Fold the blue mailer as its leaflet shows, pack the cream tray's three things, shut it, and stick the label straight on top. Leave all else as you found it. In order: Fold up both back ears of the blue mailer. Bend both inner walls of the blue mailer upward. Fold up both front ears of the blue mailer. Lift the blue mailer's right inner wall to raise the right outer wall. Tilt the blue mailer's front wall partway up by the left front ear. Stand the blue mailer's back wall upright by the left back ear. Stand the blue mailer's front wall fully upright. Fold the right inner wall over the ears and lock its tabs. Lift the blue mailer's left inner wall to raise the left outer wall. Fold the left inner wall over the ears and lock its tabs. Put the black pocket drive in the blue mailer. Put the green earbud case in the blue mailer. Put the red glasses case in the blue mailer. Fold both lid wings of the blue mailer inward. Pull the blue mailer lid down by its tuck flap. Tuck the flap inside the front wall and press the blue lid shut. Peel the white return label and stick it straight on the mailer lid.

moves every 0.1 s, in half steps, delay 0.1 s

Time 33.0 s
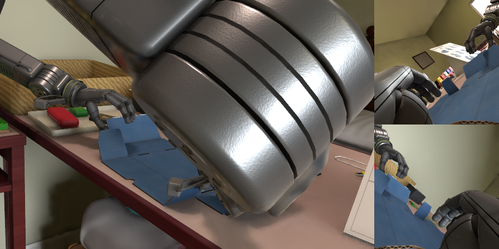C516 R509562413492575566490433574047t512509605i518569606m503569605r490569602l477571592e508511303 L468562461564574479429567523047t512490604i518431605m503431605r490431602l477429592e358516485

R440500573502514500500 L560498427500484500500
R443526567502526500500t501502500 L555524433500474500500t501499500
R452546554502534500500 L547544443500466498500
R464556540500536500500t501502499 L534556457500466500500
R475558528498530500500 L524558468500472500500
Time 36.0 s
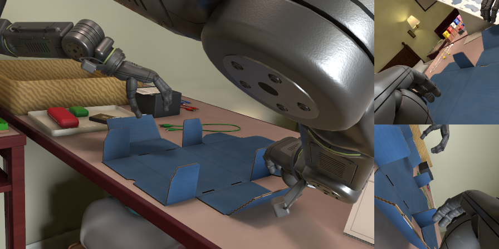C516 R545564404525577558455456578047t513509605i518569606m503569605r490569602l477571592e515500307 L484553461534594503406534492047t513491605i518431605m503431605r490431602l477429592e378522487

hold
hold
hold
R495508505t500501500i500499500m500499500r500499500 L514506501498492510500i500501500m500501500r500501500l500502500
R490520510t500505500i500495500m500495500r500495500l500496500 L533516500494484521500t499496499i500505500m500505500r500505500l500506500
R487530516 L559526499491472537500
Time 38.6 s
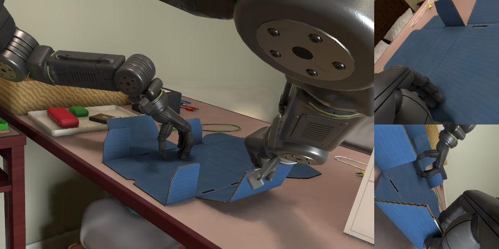C516 R538562413532582546451472583000t512529604i518540605m503543603r489542603l477541592e520495313 L499578461500600500406500466029t512482605i518440605m504439605r490438602l477436592e404532475

R451440560462500477500i499495498r501494497 Lt501502500i500496500
R452448561460502474500i499497499m500499500r501493496e517330664 Li500495500
R452460564456504474500t505520493r502491496e496360668 Lt501503500
R447476568454504473500r502492496e477392673
R440492573452502473500t505520492m500498499e459414684 Li500496501
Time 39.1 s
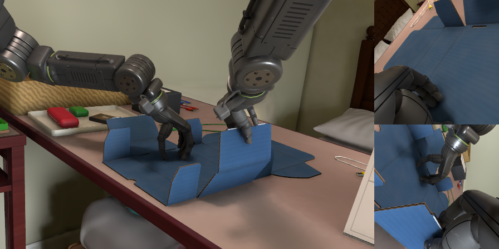C516 R528552425546585524450502586000t512529605i518539604m503543604r489544604l477540592e527463339 L499578461500600500406500466030t513482604i518439605m503439605r490438602l477436592e404533475

R439502568454500475500e448438674
R446510561461500479500r501493496l499500500e442458654 Lm499497501
R460510544472500487500e454478606
Re473492560
Rr500493496 Lt500504501m500498501
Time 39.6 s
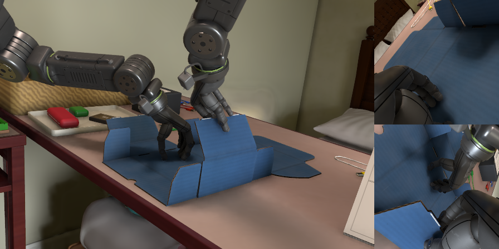C516 R519552435559581501453533582000t511529605i518538604m503543604r490546603l477540592e518450370 L499578461501600500406501466030t513482604i518439605m503439605r490438602l477436592e404533475

Ri499498499
Rt506520493
L496512499
Rt504512496i500499499m500498499r501496498
Rt500501500i501500500m500499500r500499500
Rt500499500i500501501m500501500r500501500l500501500 Lt500505501i501497501
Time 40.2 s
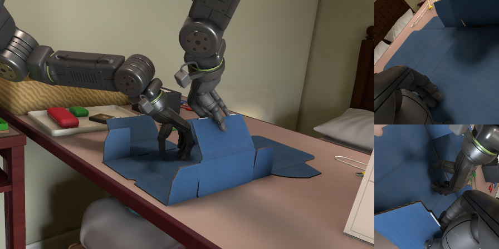C516 R518552436559581500453535581000t511528605i517539604m503543604r489546603l477540592e517450373 L499578461500600500406500466030t513482604i518439605m503439605r490438602l477436592e404532475

Rt500499500i500502501m500502500r500502500
Rt501499499i500503501m500503500r500503500l500503500
Rt501499499i500503501m500504500r500503500l500504500 Li500497501
Rt501494499i500511500m500508500r500508499l499512501
Rt502489500i500520502m500513501r501509499l499517501 Lt500506501
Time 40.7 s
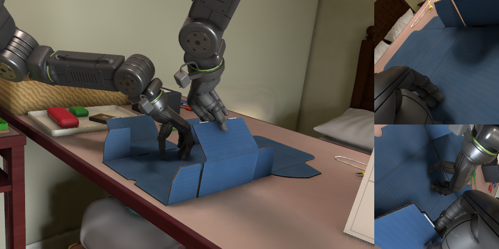C516 R518552436559581500453534581009t511523604i517543606m503548604r489551603l476545592e517450373 L499578461501600500406501466030t513482605i518439606m503438605r490438602l477436592e404532475

Rt503482499i500521501m500513501r501513500l500520500 Lm500499501
Rt503478498i500522499m500514501r501515500l502517500
Rt502475497i500519499m500515501r500518500l501517499
Rt503480497m500515500r500512500l501512499 Li500496500
Rt500493500m500511500r500508500 Lm500499500
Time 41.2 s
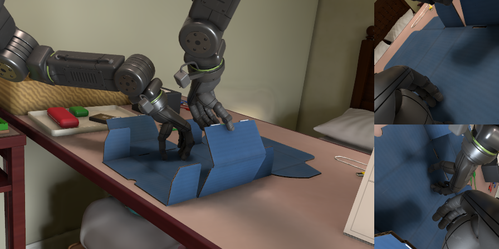C516 R518552436559581500453534581063t514495603i517573606m503568606r489572602l477572592e517450373 L499578461501600500406501466030t513482605i518439606m503438606r490438602l477436592e404532475

Rt499506502l500504499 Lt499506500
Rt498510503
Rt498510502
R500494498504500501500t499507501 L494504499
R505482493509500504500t499506501e520508459 L494484501t499506501i500498500m501500500
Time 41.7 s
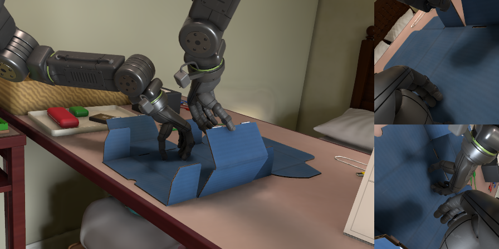C516 R518552436559581500453534581066t513498604i517576606m503576605r490577602l476578591e517450373 L499578461501600500406500466031t513482604i518438605m503438605r490438602l477436592e404532475

R506462491515500509500e529508432 L493462503
R501440494517500509500t500501500e526498423 L493436505t500497500i500502500m500501500
R495432503516508513500t500498500e523502431 L493420505t501488498i500506499m500502499
R487442514515524521500t500499500e522520445 L491414504t501496499i500502500m499501500
R484462521515542531500t500500499e526548458 L487414506504506499500t500499500
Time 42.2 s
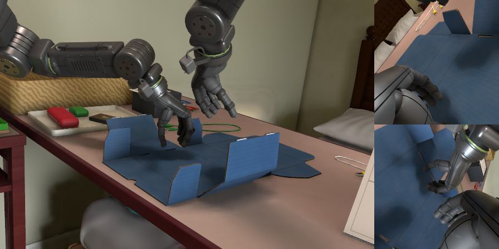C516 R519543436554584507453523585063t512501605i517576606m503576605r490577602l476578591e521450361 L498568462500600500406500466028t512481604i518440605m504439605r490438602l477436592e404530478

R486482524514552537500t500502500e526568468 L477420502509520497500
R486492524513558539500 L466434496515536497500
R486496524511560541500 L455454490519550493500
R484498523511560541500 L448472486524558492500
R484500523513560541500 L446484486526562492500
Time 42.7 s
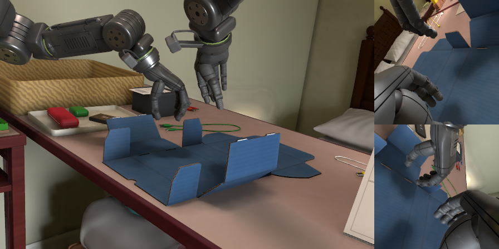C516 R515540441532595499484507598061t512502605i517576606m503576605r490577602l476578591e525461355 L492555462504600508401505485031t512482605i518439605m503439605r490438602l477436592e400524484

R484510523514560537500 L444490486528564493500
R486528522512564533500 L446492486528566493500
R486554520511564528500e499568530 L444492484526566492500
R485582518508564522500 L444492484526566492500e442450530
R487602516507556516500 L444494486526566492500
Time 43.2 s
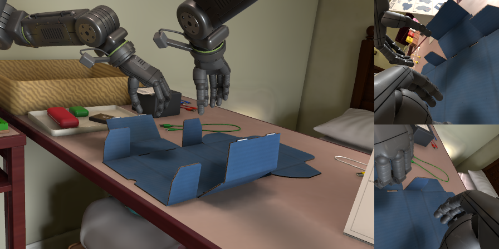C516 R511547446505600498531500595061t512502605i517576606m503576605r490577602l476578591e526474359 L481552459518595524407509536031t512482605i518439605m503439605r490438602l477436592e385516492

R488614512504544511500 L443492488526566490500
R493618505503528505500 L444492486526564490500
R496614501 L444492486526564490500
R496602497 L450504487531558487500
R498582498e483556513 L461528489535544476500
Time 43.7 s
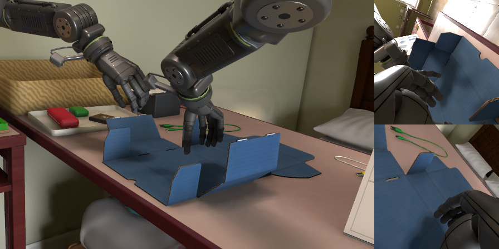C516 R510568448500600499550501587061t512502605i517576606m503576605r490577602l476578591e524489364 L471550457535589529430504571031t512482605i518439605m503439605r490438602l477436592e376507495

R498562498502500500500e488536508 L473546491536528468500
R498546498 L483552493531514465500
R499534496 L489542494523506472500
R498522498 L493526495
R499520496t501502500m501500500
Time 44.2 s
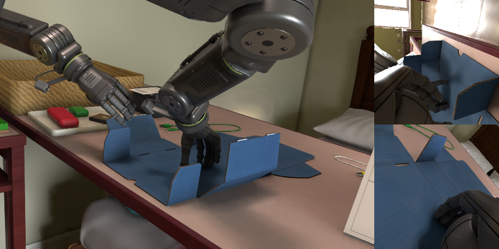C516 R509578448500600500550500587061t512502605i517576606m503576605r490577602l476578591e521497366 L467558456557571540443500582031t512482605i518439605m503439605r490438602l477436592e366510492

Rt501507500i500497500m501498500
Rt501513500i500494500m501496500
Rt501512500m501497500
Rt501509500i500495500
Rt501507500i500496500m500499501
Rt501505500i500497500m500500501 L502500498
Ri500498501
Rt501504501
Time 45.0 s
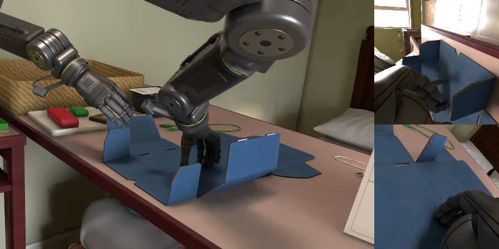C516 R510578448500600501550499587061t512501604i517576605m503575604r490577602l476578591e521497366 L467559456558571541443500582031t512482605i518439605m503439605r490438602l477436592e366510491

Rt501503501i500499500
Rm500501501 L502500500
hold
Rt501502500
Lt500497500i500503500m500502500r500502500l500502500
L502512498t500494500i500505500m500505500r500505500l500505500
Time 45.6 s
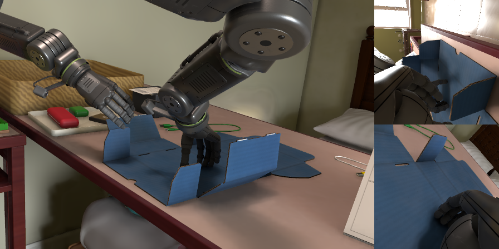C516 R510578448500600500550500587061t512501604i517576605m503575604r490577602l476578591e521497366 L467559456558571541443500582030t512482605i518439605m503439605r490438602l477436592e366510491

L502528498i500505500r500505500l500505500
L502540498500498500500t500495500i500506500m500505500r500505500l500505500
L502542498t500495500i500506500m500505500r500505500l500505500
L503532496t500495500i500506500m500505500r500505500l500505500
Lt500495500i500506500m500505500r500505500l500505500
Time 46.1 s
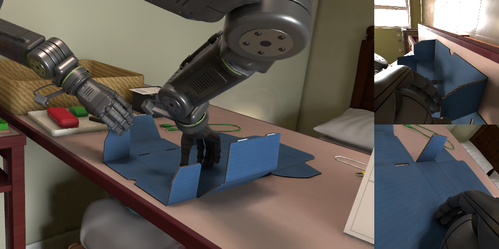C516 R510578448500600501550499587062t512501604i517576605m503575604r490577602l476578591e521497366 L468564456558571541442500582016t513475605i518447606m503446605r490445602l477443592e366513490

Lt500495500i500506500m500505500r500505500l500505500
Lt500495500i500506500m500505500r500505500l500505500
L509496504498500502500t500495500i500506500m500505500r500505500l500505500
L517492509495500505500t500494500m500506500r500506500l500505500
L525488517489500516500t500497499i500503499m500501500r500508500l500507500
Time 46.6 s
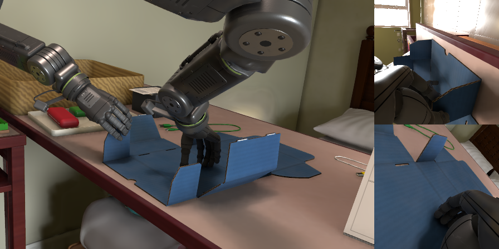C516 R510578448500600501550499587062t512501604i517576605m503575604r490577602l476578591e521497366 L468566456557571541442500581002t513468605i518454606m503453606r490453602l477451592e366515489

Ri500500501 L530488524480500531500t500492497i499506498m501500499l500506500
L535488529470500543500t501487494i499508496m501501498
L539490533462500554500t500485494i499508496m500502498
L542494536459500560500m500502499
L544498536456500561500t500487495i499507497
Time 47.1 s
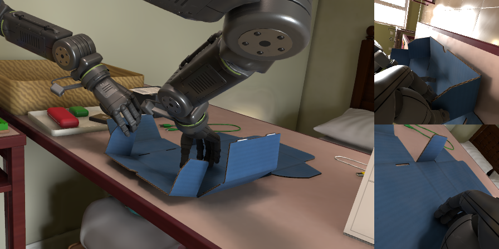C516 R509578448500600501550499587061t512502604i517577606m503576605r490577602l476578591e521497366 L473565460537589527442500581000t514467605i518456606m503456604r490460603l476458592e381505497

L545504534456500561500i499507497m500501500
L545508533455500559500
L541514530460500552500
L538520527468500543500
L534528526479500527500
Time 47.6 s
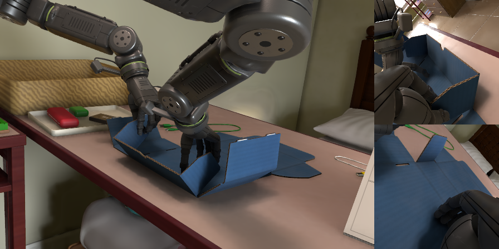C516 R509578448500600501550499587061t512502604i517577606m503576605r490577602l476578591e521497366 L479566466501600501442499581000t514467605i517456606m503456604r490461603l477459592e397504496

L530534524489500514500t499487495i500507497
L521528518
hold
hold
hold
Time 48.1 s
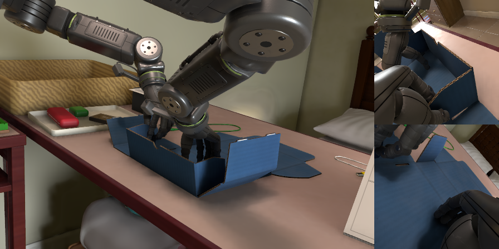C516 R509578448500600501550499587061t512502604i517576606m503575605r490577602l476578591e521497366 L484570469489599492442500581000t514467605i517456606m503456605r490461602l477459592e407507493

L502506502t497487495i500507497
hold
hold
hold
Lt498493497i499503499
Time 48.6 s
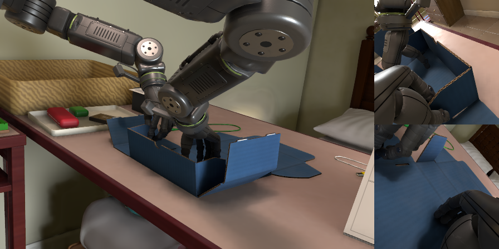C516 R509578448500600501550499587061t512502604i517576606m503575605r490577602l476578591e521497366 L484571469489599492442500581000t514467605i518456606m503456605r490461602l477459592e408507493

Lt500499500i499500500m500501500
Lt500501500i500499500m500499500r500499500l500499500
Lt500501500i500498501m500498500r500498500l500498500
Lt500501500i500497501m500497500r500497500l500497500
Lt500502499i500496500m500496500r500496500l500496500
Lt499507500i500490500m500492501r500489500l500489500
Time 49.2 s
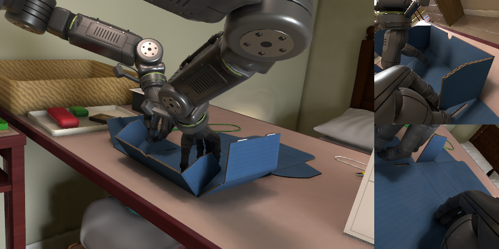C516 R510578448500600501550499587061t512502604i517576606m503575605r490577602l476578591e521497366 L484571470489599492442500581003t514470605i518454607m503454605r490459602l477456592e408507493

Lt499512500i500486500m500487501r500486500l500485500
Lt499511500i500486499m500488500r500483500
Li500491499m500492500r500490500l500491500
Lr500494500l500494500
Li500499499
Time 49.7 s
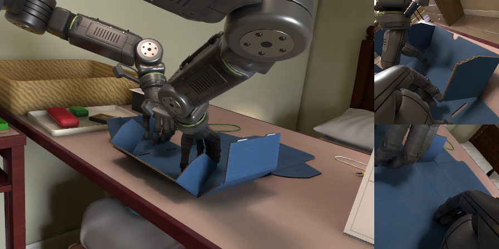C516 R510578448500600501550499587061t512502604i517576606m503575605r490577602l476578591e521497366 L484571470489599492442500581030t513482605i518439606m503440605r490440602l476440592e408507493

L500500500
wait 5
L505496505
L518488515503500496500
L530480528503500494500
L538476537506500491500
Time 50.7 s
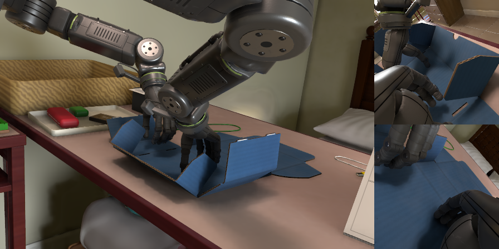C516 R509578448500600501550499587061t512502604i517576606m503575605r490577602l476578591e521497366 L485571470489599492442500581031t513483604i518439605m503439605r490439602l476437592e408507493

L544476540506500491500
L547480545508500491500
L551486546505500493500e547486486
L553492546505500493500
L555496544505500495500
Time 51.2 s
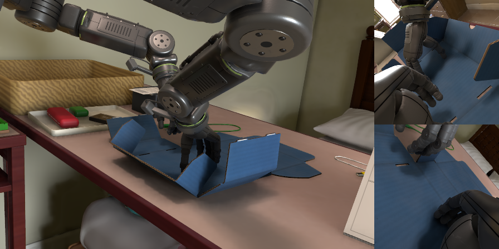C516 R509578448500600501550499587061t512502604i517576606m503575605r490577602l476578591e521497366 L494567479495600496442500581031t513483604i518439605m503439605r490439602l476437592e414505491

L555498544505500495500
L553498544505500495500
L549500541505500495500
L539500533505500495500
hold
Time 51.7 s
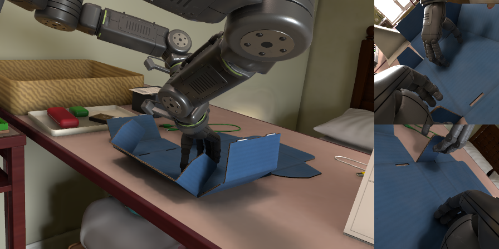C516 R510578448500600501550499587061t512502604i517576606m503575605r490577602l476578591e522497366 L506566489499600499442500581031t513483604i518439605m503439605r490439602l476437592e431503482

hold
hold
hold
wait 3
L500502500
hold
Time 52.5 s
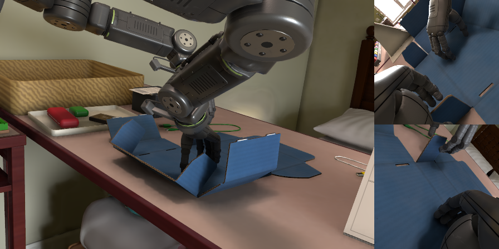C516 R510578448500600501550499587061t512502604i517576606m503575605r490577602l476578591e522497366 L508566491500600500442500581031t513483604i518439605m503439605r490439602l476437592e432503481

hold
hold
Lt500497500i500502500m500502500r500503500l500503500
Lt500494500i500504500m500505500r500505500l500505500
Li500504500m500505500r500505500l500505500
Lt500495500i500504500m500505500r500506500l501505500
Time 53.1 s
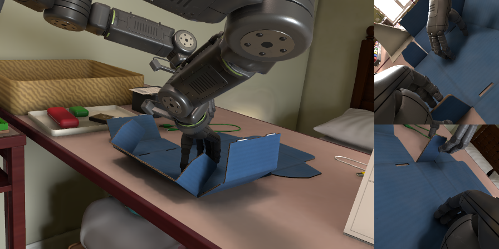C516 R510578448500600501550499587061t512502604i517576606m503575605r490577602l476578591e522497366 L508566491500600500442500581023t513478604i518442605m503443605r490443602l476441592e433503481

Lt500496500i500504500m500505500r500506500l501505500
Lt500496500i500504500m500505500r500506500l500505500
Lt499496500i500504500m500505500r500506500l500505500
Lt499496500i500504500m500505500r500506500l500505500
Lt500496500i500505500m500505500r500506500l500505500
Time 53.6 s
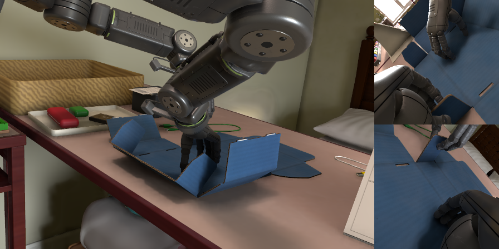C516 R510578448500600501550499587061t512502604i517576606m503575605r490577602l476578591e522497366 L508566491500600500442500581011t513472605i518448605m503450605r489452603l477449592e433503481

L498500498t500495500i500505500m500505500r500506500l500505500
L494496491t500495500i500505500m500505500l500505500
L487492481503500496500t500495500i500505500m500505500l500504500
L480492478508500489500t500499500i500505500
L474492475514500480500t501497499i500503500m500501499r500502499l500503500
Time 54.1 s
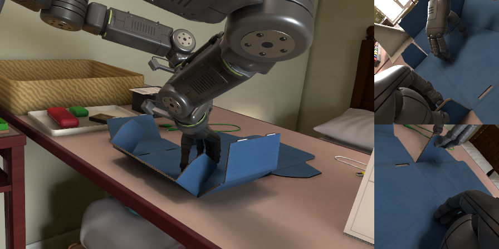C516 R510578448500600501550499587061t512502604i517576606m503575605r490577602l476578591e522497366 L507565489502600502442499581001t512469605i518455606m503456606r489457603l477456592e427503485

L466496474523500465500t502491497i500502498m500502498l500504500e392506556
L463498469533500453500t502485495i499504498m500503498r500502499
L459502466539502444500t503484494i499505497
L458508462541502440500m501504498r501503499
L458514462539502442500i500506498m501505498
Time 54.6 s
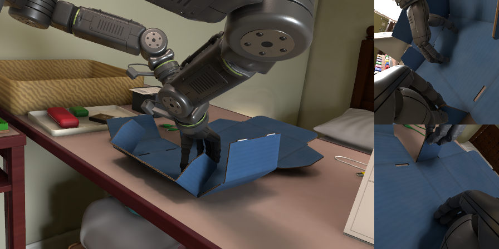C516 R509578448500600501550499587061t512501604i517576606m503575605r490577602l476578591e521497366 L501565485528594522442498581000t511467604i517455605m503456606r489458603l476459592e409504494

L460518460534502449500
L463528459524502466500r501504498
L467538459515502484500
L470548464511502498500
L477550471508500503500t505485494i499504498m500503498r500502499
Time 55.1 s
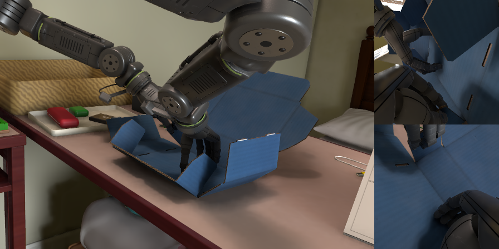C516 R509578448500600501550499587061t512502604i517576606m503575605r490577602l476578591e521497366 L495568478552577539442498581000t510468604i518456605m503457605r490458602l476459592e392509495

L485540483
L494526491t506485495
hold
hold
hold
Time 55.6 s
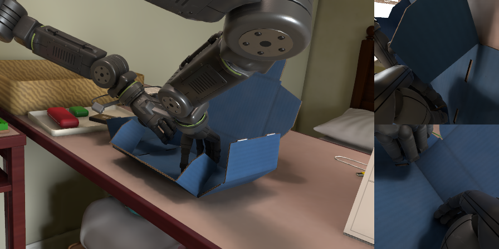C516 R509578448500600501550499587061t512502604i517576606m503575605r490577602l476578591e521497366 L492573475551576541442495581000t511467604i517455605m503457605r489458602l476459592e390513493

hold
Lt503493498i500503499m500502500r500501500
Lt499500500i500501500m500501500r500501500
L500508502500500502500t500501500i500499500m500499500r500499500l500499500
Lt500501500i500498500m500498500r500498500l499498500
L502504502t501501500i500497500m500497500r500497500l500497500
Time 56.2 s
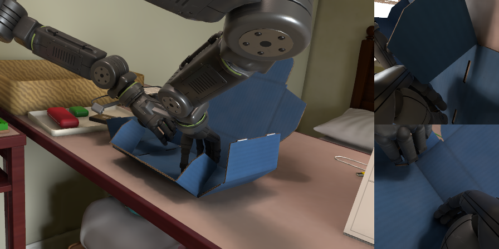C516 R509578448500600501550499587061t512501604i517576606m503575605r490577602l476578591e521497366 L492574475550576540442495581001t510469605i517455605m503456605r489457602l476458592e390513493

Lt501506500i500492500m500491500r500492500l500488501
Lt502512500i500487500m500490499r500488500l500483500
Lt502512500i501488500m501487500r500485500l501483500
Lm501490500l501490499
Lr500493500l501494499
